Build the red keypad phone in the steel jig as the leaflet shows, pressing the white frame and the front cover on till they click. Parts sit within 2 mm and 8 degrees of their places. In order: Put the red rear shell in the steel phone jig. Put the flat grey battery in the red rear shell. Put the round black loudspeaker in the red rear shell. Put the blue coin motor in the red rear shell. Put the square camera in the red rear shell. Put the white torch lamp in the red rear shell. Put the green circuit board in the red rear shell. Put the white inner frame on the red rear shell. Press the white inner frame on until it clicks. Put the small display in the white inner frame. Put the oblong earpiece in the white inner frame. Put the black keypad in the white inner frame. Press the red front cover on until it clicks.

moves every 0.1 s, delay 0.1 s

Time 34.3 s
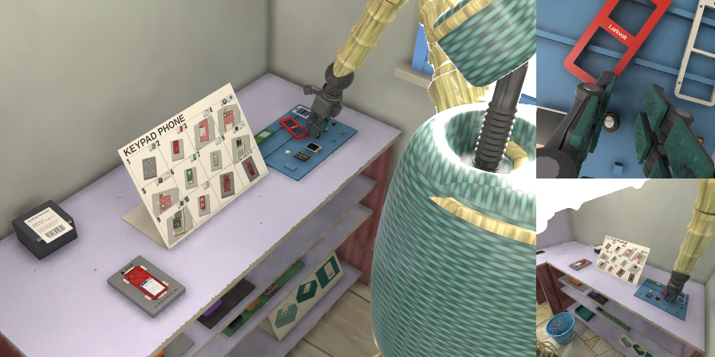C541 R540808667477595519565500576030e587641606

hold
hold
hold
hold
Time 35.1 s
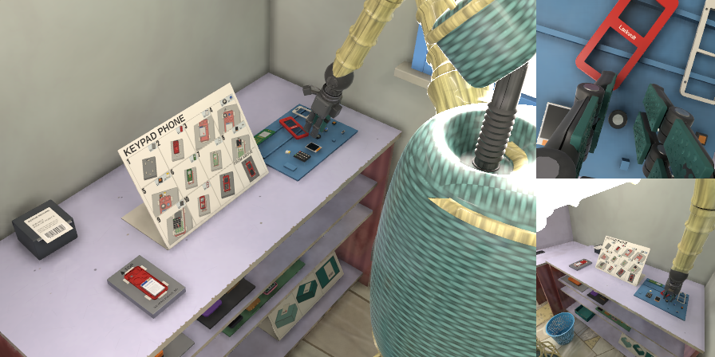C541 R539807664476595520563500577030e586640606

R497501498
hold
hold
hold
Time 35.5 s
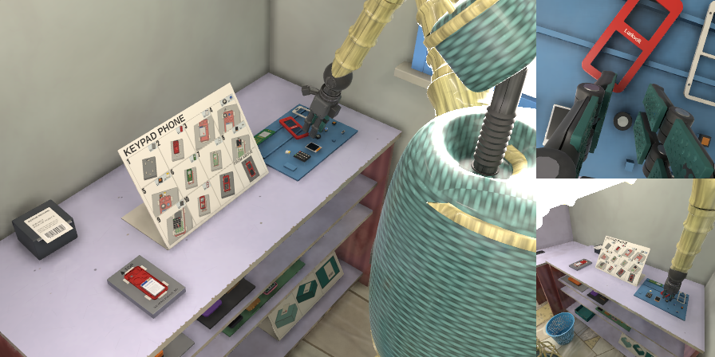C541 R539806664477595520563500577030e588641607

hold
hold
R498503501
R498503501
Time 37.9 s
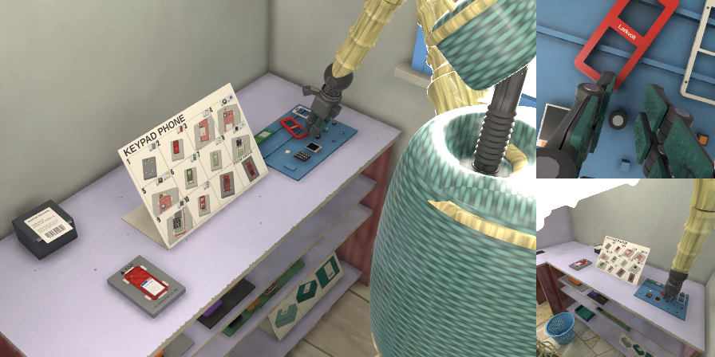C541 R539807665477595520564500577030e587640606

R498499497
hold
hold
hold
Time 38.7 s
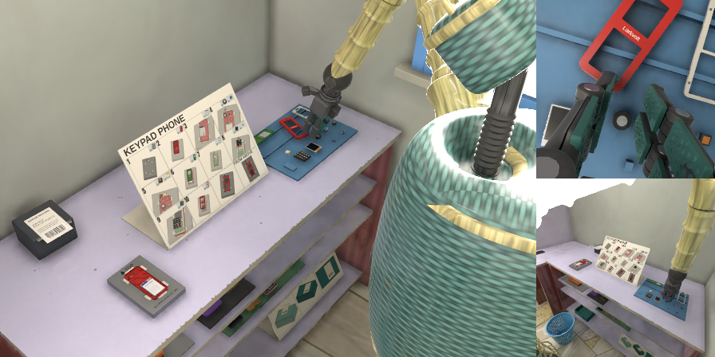C541 R539808664478595520564499577030e587642607

hold
R499502500
hold
hold
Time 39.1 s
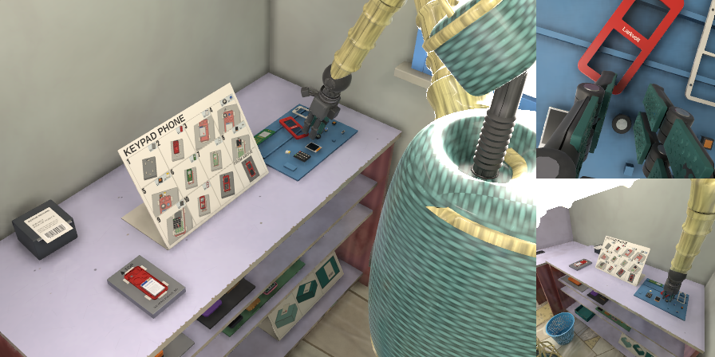C541 R539808665477595520564499577030e588644608

hold
R499501499500500500487
hold
R500500498
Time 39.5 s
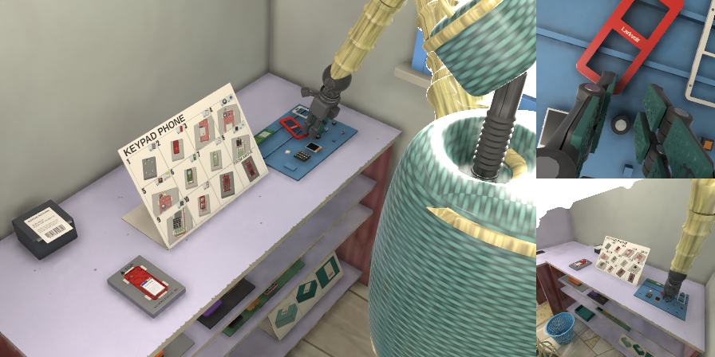C541 R539809665477595519564500577019e588644608

hold
hold
R499500498501500500497
hold
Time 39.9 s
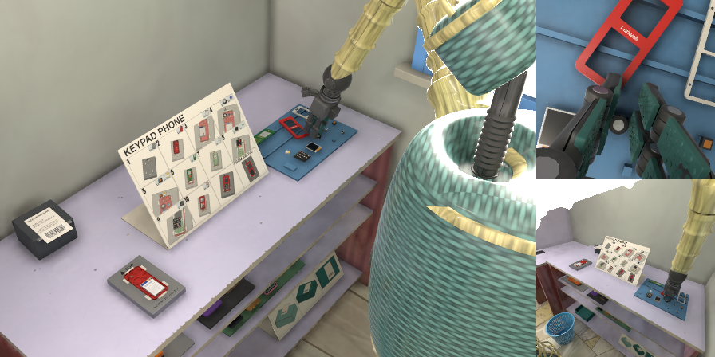C541 R539809665477595520564499577019e588644608

hold
hold
Re521523511
R498500498e516521510
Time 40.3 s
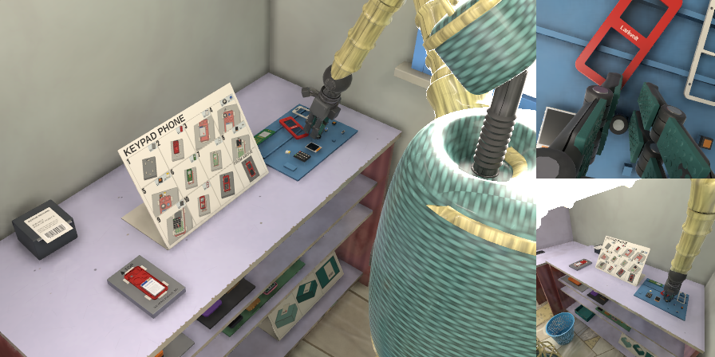C541 R539809665477595520564499577019e587643608

Re513519509
Re512519509
Re512519509
Re511519509
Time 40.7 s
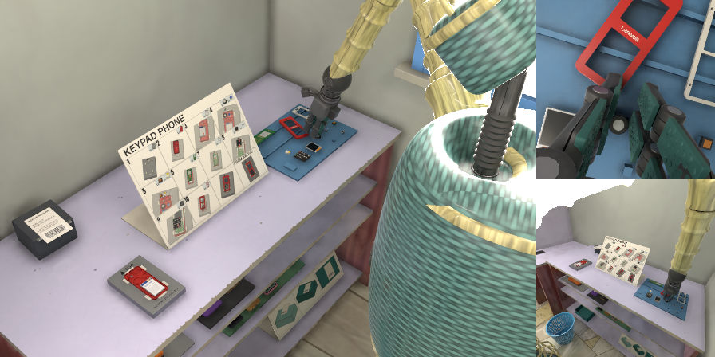C541 R539809665477595520564499577019e584642607

Re510518509
Re509518509
Re509518509
Re507517508
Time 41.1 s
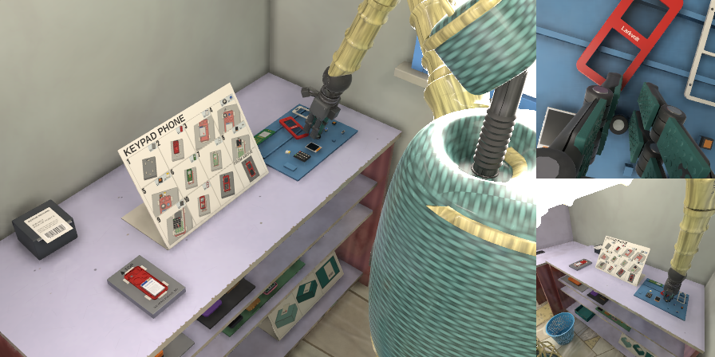C541 R539809665477595520564499577019e582642607

Re506516508
Re505516508
Re504516508
Re503516507
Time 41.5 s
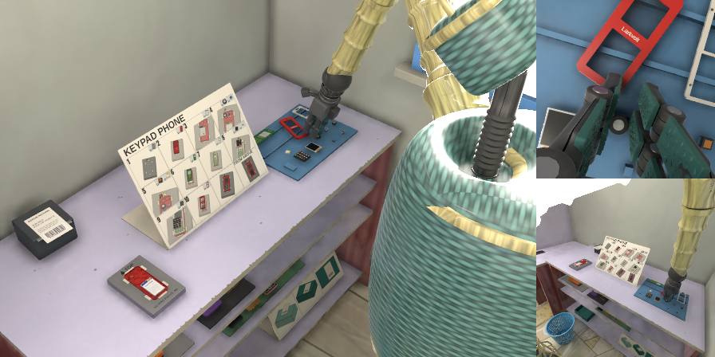C541 R539809665477595520564499577019e580642606

Re501516507
R499500498e500514506
Re498514506
R499499499e498512505
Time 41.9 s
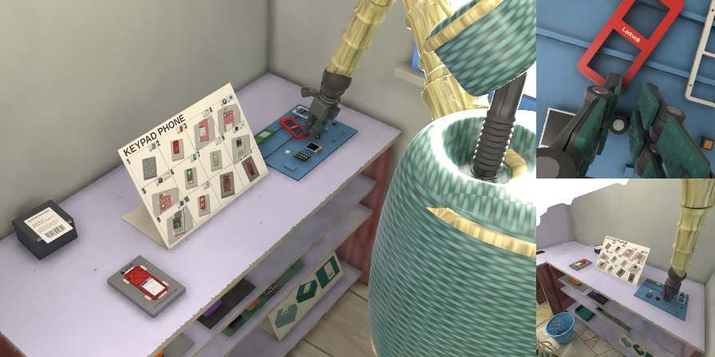C541 R539808664478595520564499577019e577642606

R499493499e501508504
R499488497e502503502
R496487491e501501501
R492489484e499501500
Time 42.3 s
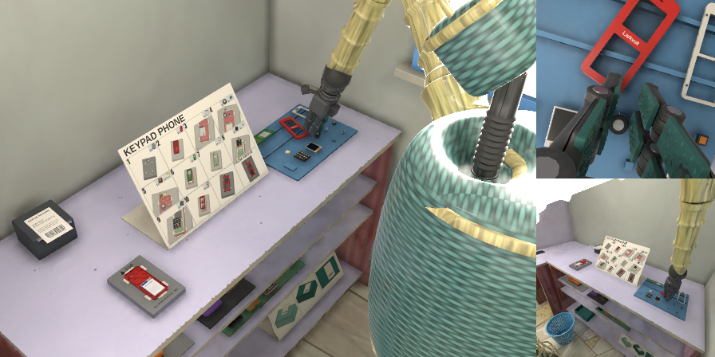C541 R538804663477595520564499577019e576638604

R487494476e497503501
R483498470e496506502
R480500464e494506502
R478500459
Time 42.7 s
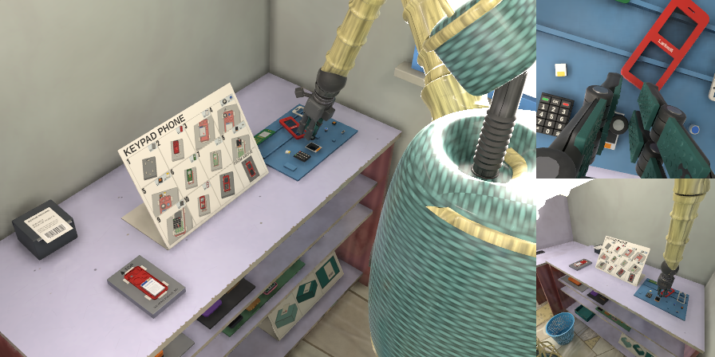C541 R531803651478595521564499577019e572634601

R474500454e493506502
R472500451e495507503
R468501444499500501500e490507501
R468501448e483506498
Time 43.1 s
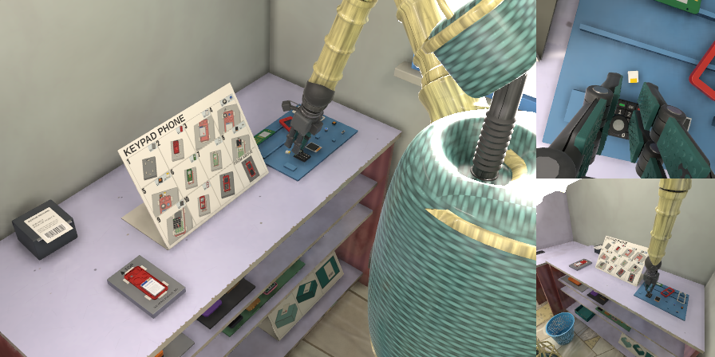C541 R520802631477595521564499576019e566632598

R469502454
R469502455
R469502457
R469502459
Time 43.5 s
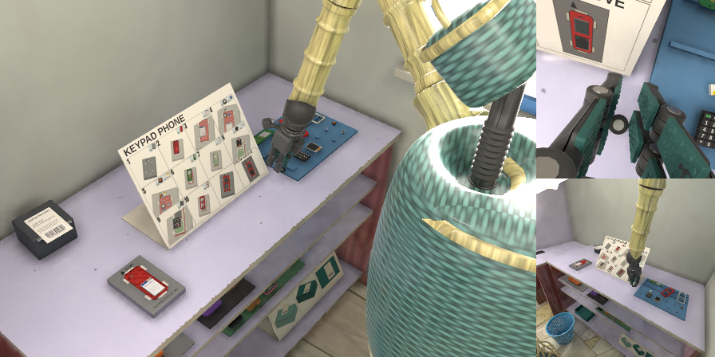C541 R505802609477595521564498577019e554632594

R468503459e471502488
R467501456e470501486
R465498454e466500482
R464497454
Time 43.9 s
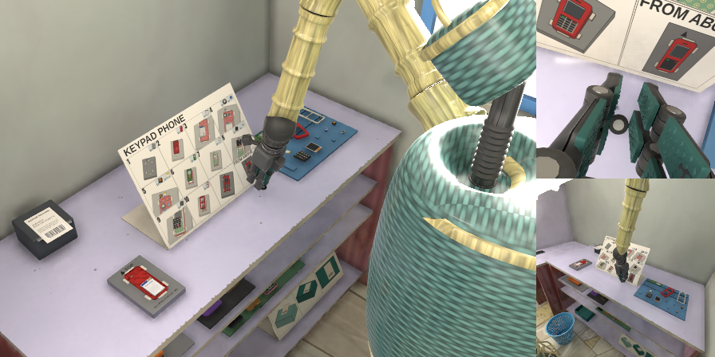C541 R491803592477595520564499576019e539633587

R464498454
R464499455
R464500457e464501471
R464500457
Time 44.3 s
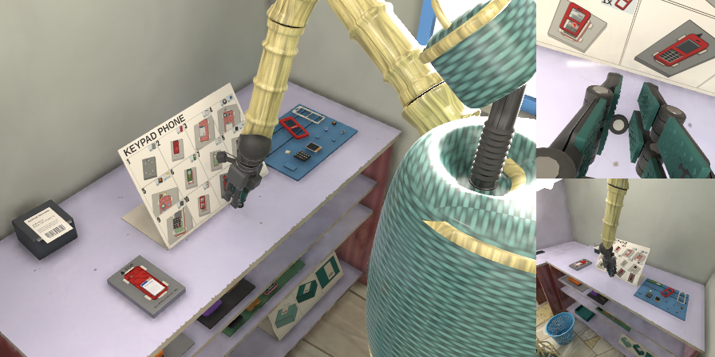C541 R475803572477595521564499576019e521633574

R464498456
R463498455
R463499456e466500459
R464499457e469501457
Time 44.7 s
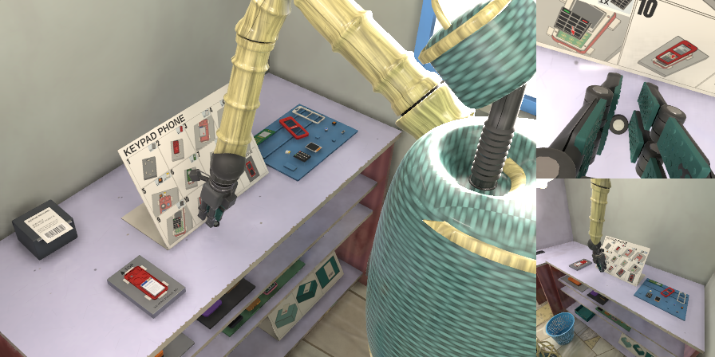C541 R459803553477595521564499577019e505632556

R464499457e470500452
R463499456e470500446
R461499458e473501447
R460499459e477504448
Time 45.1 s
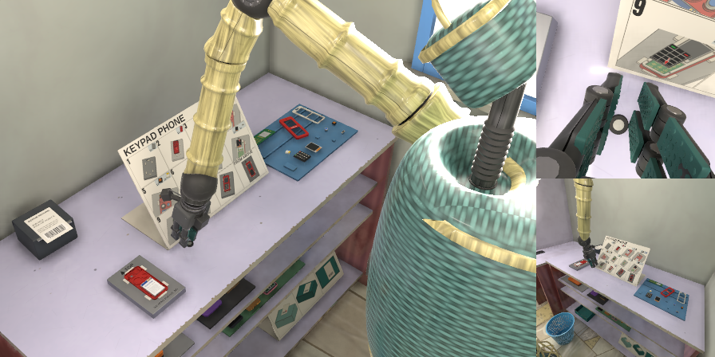C541 R443803535477595521564499577019e491633533

R460499461e479505447
R461499464e483507457
R464499469e489509478
R469499475499500501500
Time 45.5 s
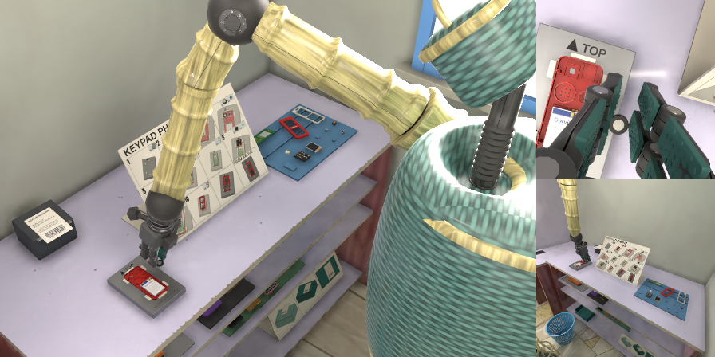C541 R426803520478595521564498577019e484636516

R475499482
R481500486
R487503489
R491505492
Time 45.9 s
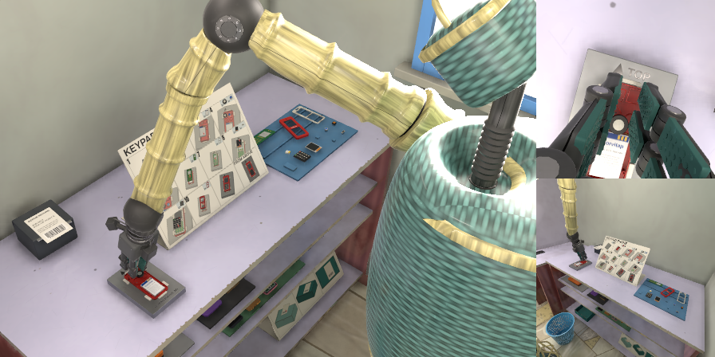C541 R417804513477595520564499577019e482640517

R496506497
R499505500
R500503500
hold
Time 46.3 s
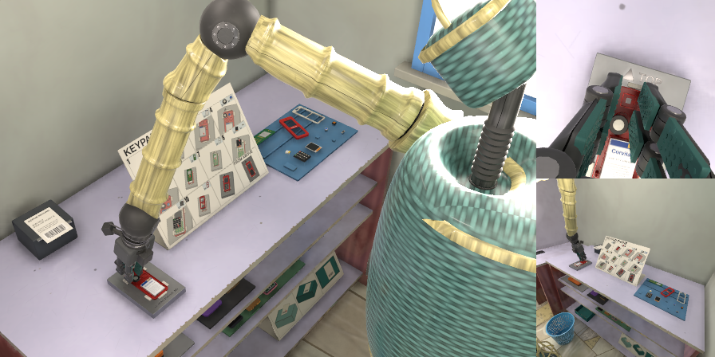C541 R416806512477595520564500577019e481642517

hold
hold
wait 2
R501500501
R502500502
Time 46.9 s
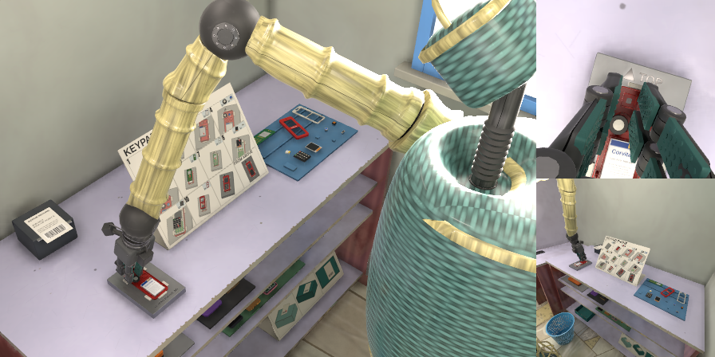C541 R416806512477595520564500577019e481642517

R502500502
hold
hold
R501502500
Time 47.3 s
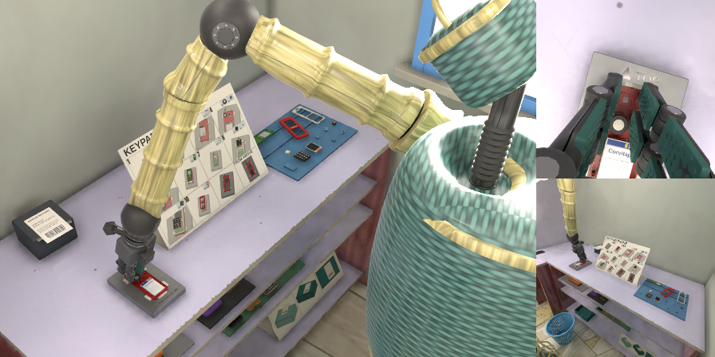C541 R417806513477595520564500577019e481642517

R501504500e498502493
Re498502494
R500501499
hold
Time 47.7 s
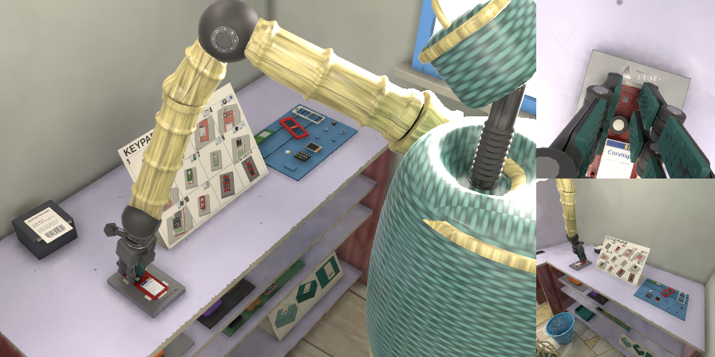C541 R417807513477595520564500577019e480643515

hold
hold
R500500500
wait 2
R500500500500500500506
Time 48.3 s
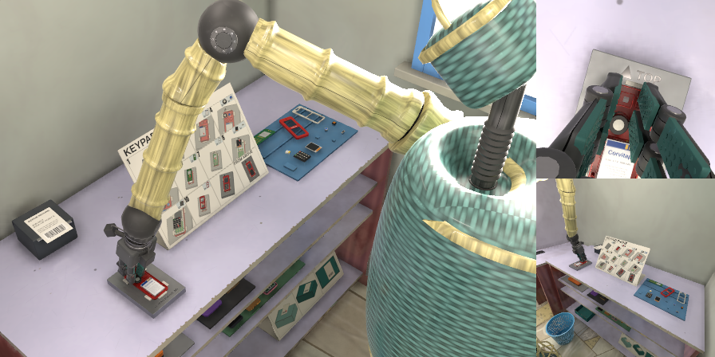C541 R417807513477595520564500577019e480643515

hold
hold
hold
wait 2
R500493500
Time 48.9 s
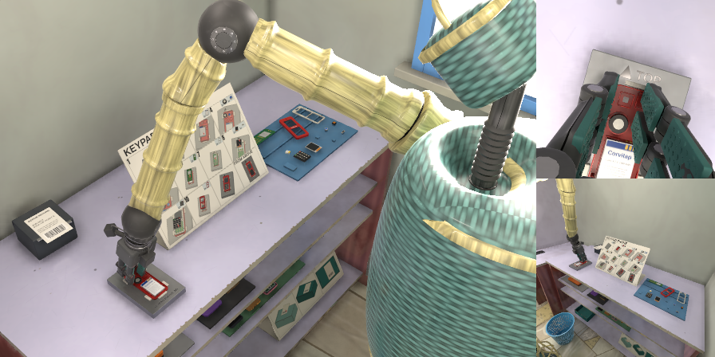C541 R417807513477595520564500577025e480643515

R501487501500500500497
R506487504500499500500
R512491508
R518494514500498499500
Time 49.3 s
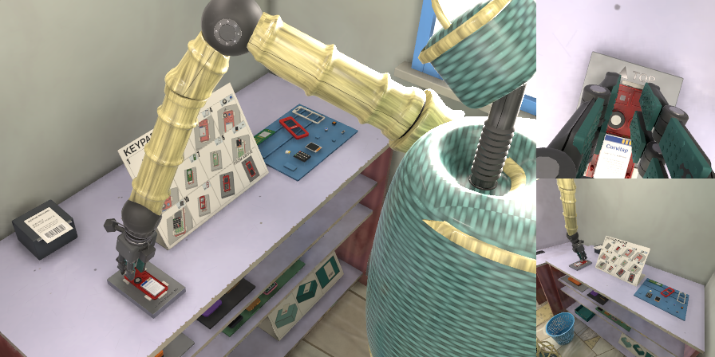C541 R419803514476595520564500577022e483638517

R524498519499498498500e508489508
R529501524499497498500e507491508
R533500529499497498500
R536500532499497498500
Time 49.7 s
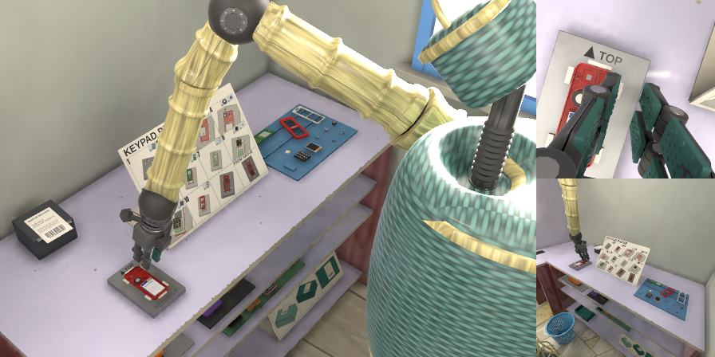C541 R430802523478596518561499580022e487633521

R539501536499496498500
R540501539499496498500
R540501541498496498500
R539501541498496497500
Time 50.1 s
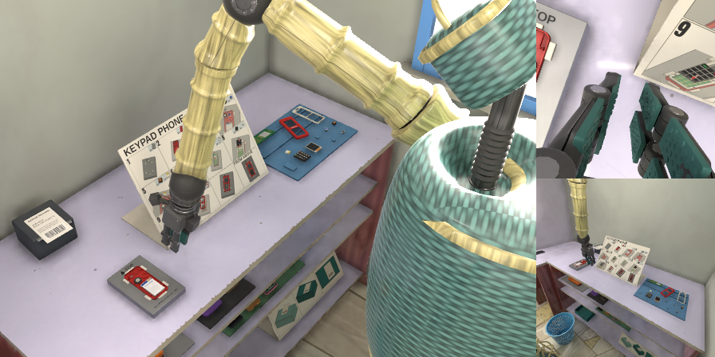C541 R446802539479597515556499583022e496630539

R538501541499496497500
R536500540500496498500e526497540
R537500542499496498500e526497536
R537500544499496497500e523496527
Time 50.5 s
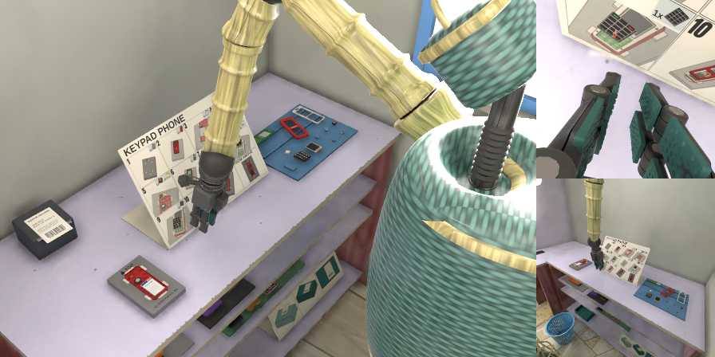C541 R463802557481598511551500586022e507629556

R536501543499496497500e521497522
R535500541499496498500e519497519
R536499541500496498500e517497516
R536500542500496497500e515498514
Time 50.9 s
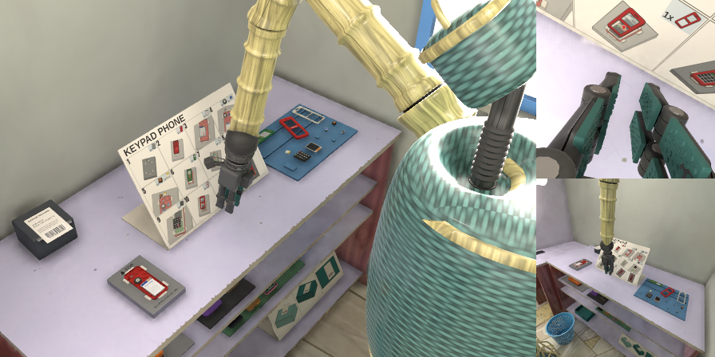C541 R478802575484598508545500589022e517628566

R536501543499496497500
R535500543499496497500
R535500543500496497500
R533499543500496497500
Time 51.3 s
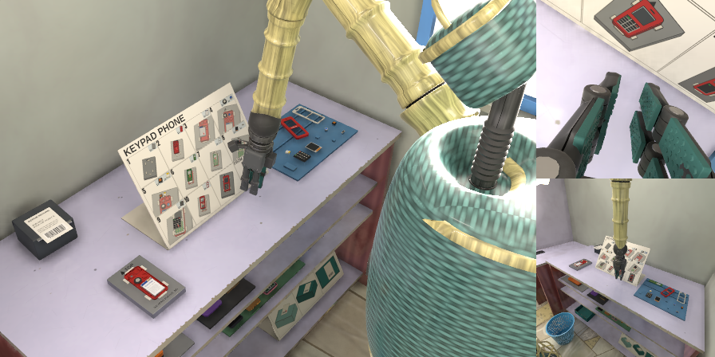C541 R494802594487599505539500592022e524628573

R533500544500497497500e508504510
R533500545500496498500e507506511
R533500545500496498500e507508512
R531500546500496497500e506509512
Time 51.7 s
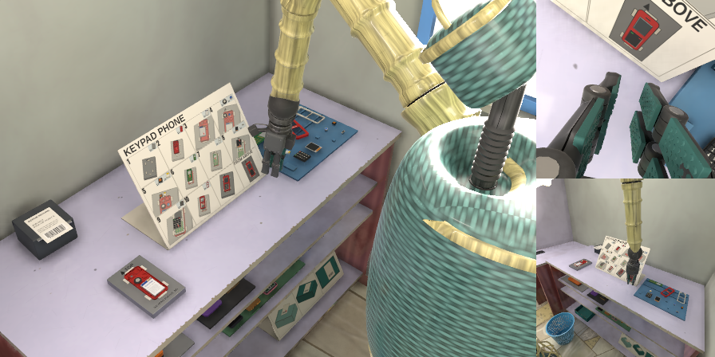C541 R509802614490599504534500594022e528630578

R530500546500496497500e505512512
R529500546499496497500e506513513
R529500547500496497500e507514514
R528499547500496497500e507515514
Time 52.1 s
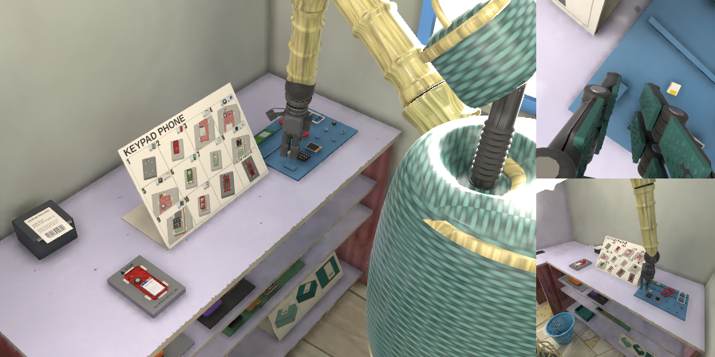C541 R522802634494600501528500596022e531636584

R528500547500496498500e507517515
R528500547500496498500e508519516
R528499547500497497500
R524499542501497497500
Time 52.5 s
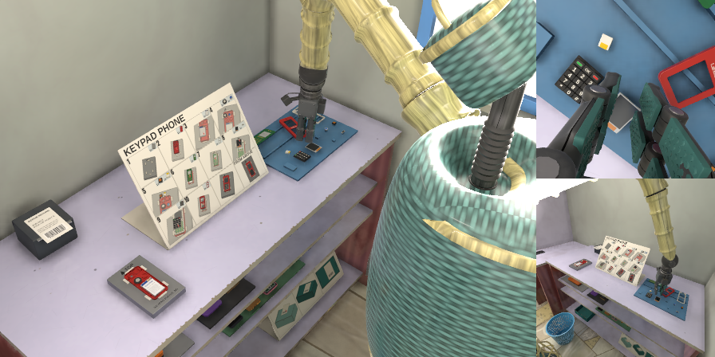C541 R534802655497600500522500598022e535644591

R520499534501497498500
R516499526
R513500521501498499500
R508504514
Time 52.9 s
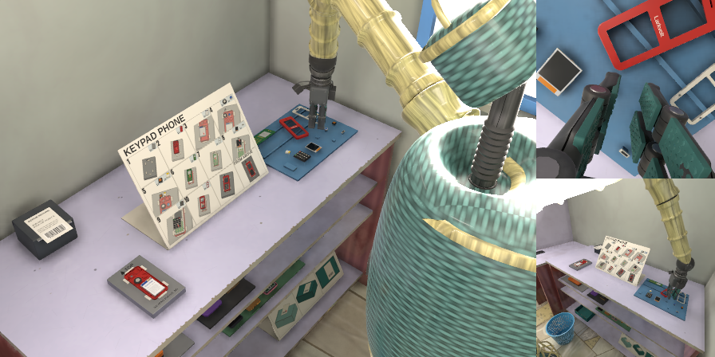C541 R543802669500600500518500598022e539649596

R505510509
R502510504
R501507500e498510503
R500502498e498507502
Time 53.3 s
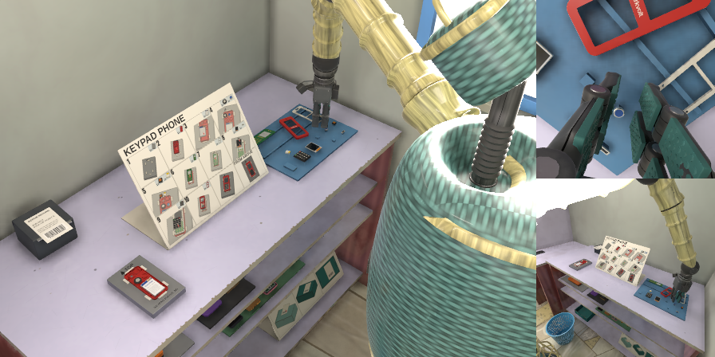C541 R545807674500600500517500598022e539653598

hold
hold
hold
hold
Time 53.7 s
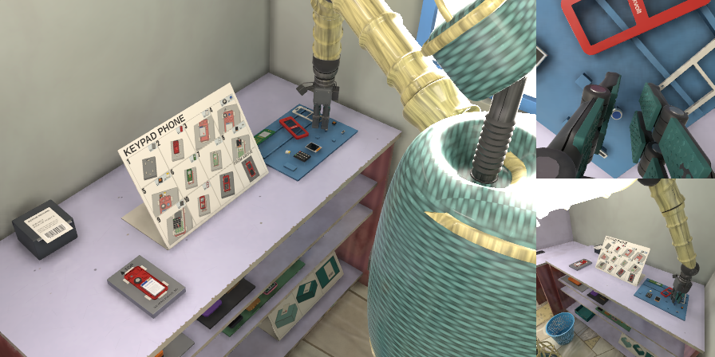C541 R545807674500600500517499598022e539652597

hold
R498499496
R498498495
hold
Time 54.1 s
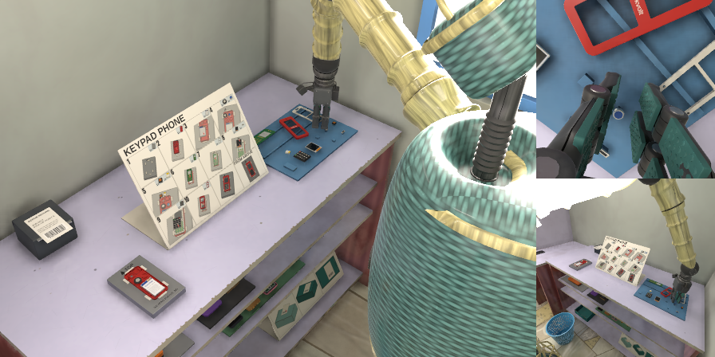C541 R545807673500600501517499598022e538651596

hold
hold
hold
hold
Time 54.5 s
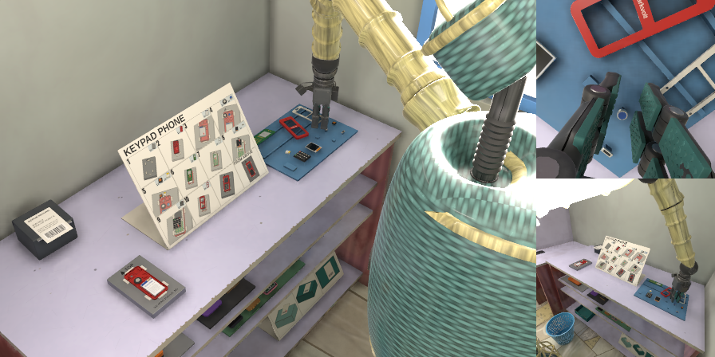C541 R545806672500600501517499598022e538651596

hold
R500502501
hold
hold
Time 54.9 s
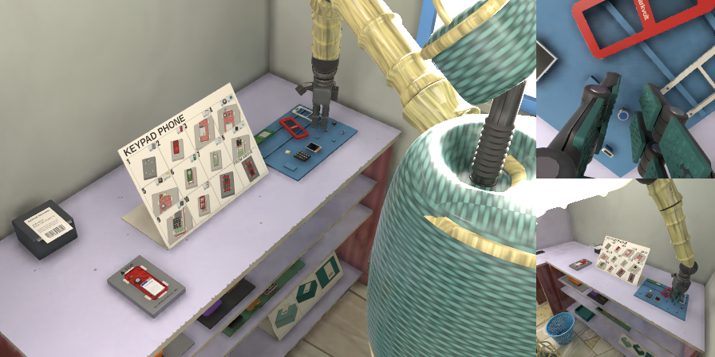C541 R544806672500600501517499598022e539653597

hold
hold
hold
hold
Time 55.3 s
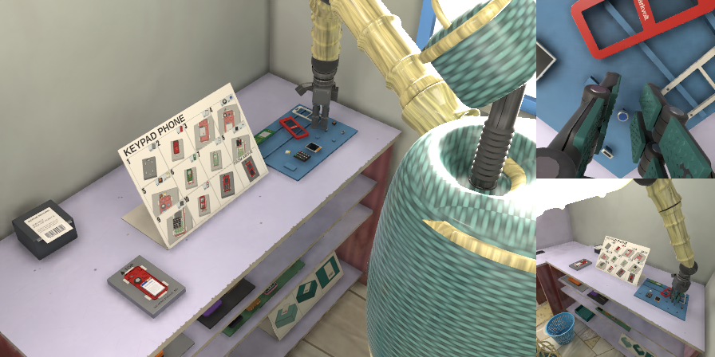C541 R544807672500600501517499598022e539654598

R500500499
R500502498
R499503498
R499504498
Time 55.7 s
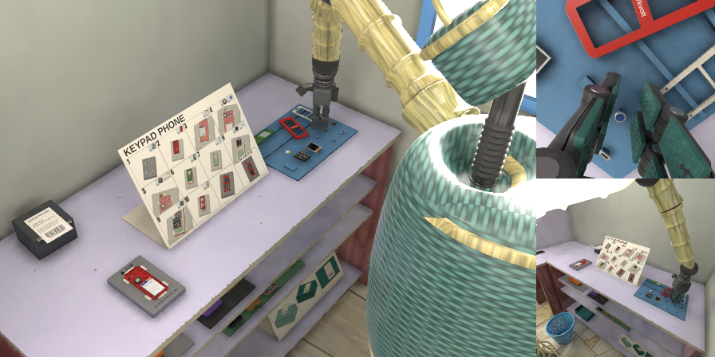C541 R545808673500600500517499598022e539654598

R499503498
R500503497
hold
R499500498
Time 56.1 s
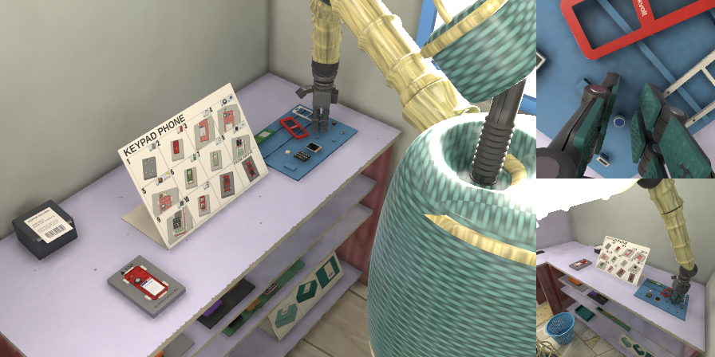C541 R545810673500600500517499598022e539655598

R499499498
R500500498500499500487
R500499498
hold
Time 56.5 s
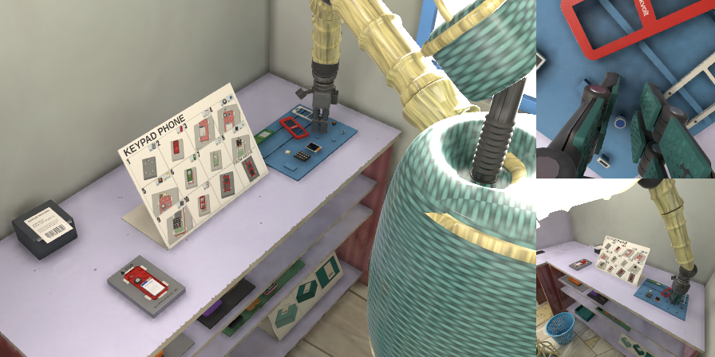C541 R545810673500600500516500599013e539654598

hold
hold
R500501499500501500497
R500501499
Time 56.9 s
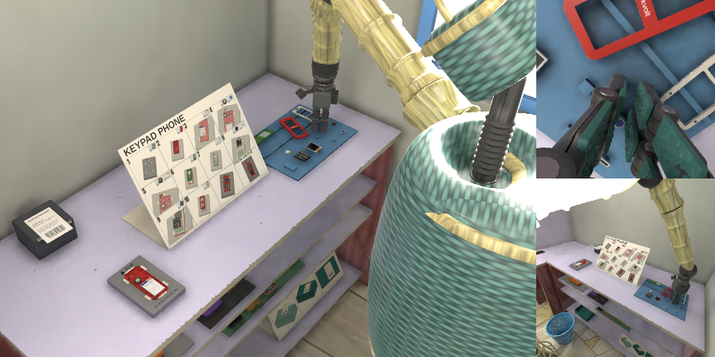C541 R545810673500600500517499599011e539654598

hold
hold
hold
hold
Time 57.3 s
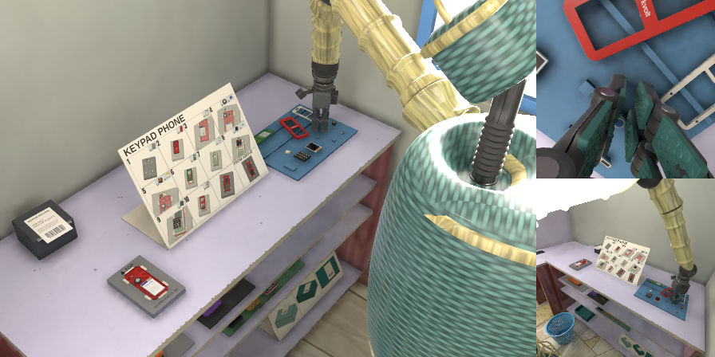C541 R545810672500600500517499598011e539655598

hold
R501501502
R502502503
hold
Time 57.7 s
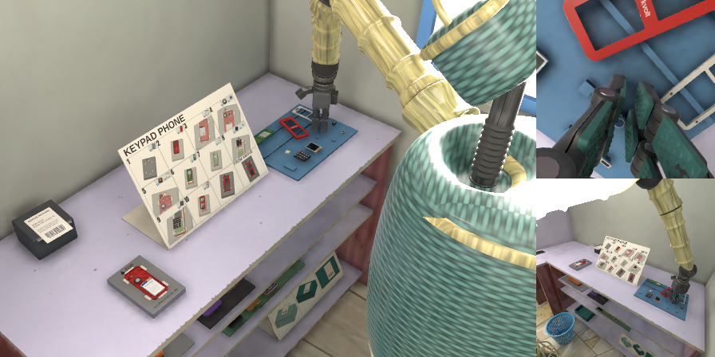C541 R545810673500600501517499598011e540657599

hold
hold
R500495500
R500488499
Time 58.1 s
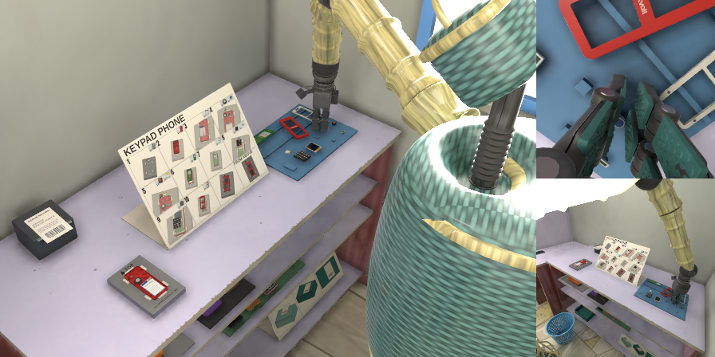C541 R545810673500600500517500598011e540657600

R497483493
R493482486500501500500
R488487478
R483493471500502499500e484490487
